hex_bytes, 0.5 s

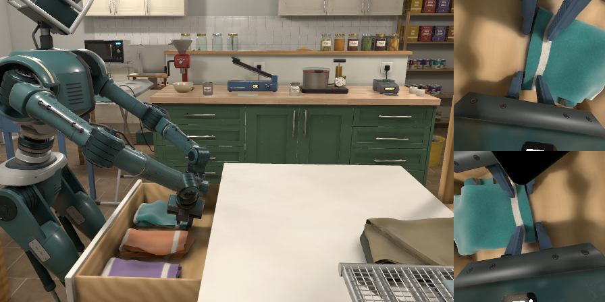R -143 619 1267, -12 84 54, 99 17 -4, 27. L -142 621 1354, -21 97 -8, -98 -21 6, 28. Base. Camera 1312, 0 28 96, 100 0 0

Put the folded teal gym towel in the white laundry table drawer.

8037CD80580B8017FFD158048347FC810804802D22800800800
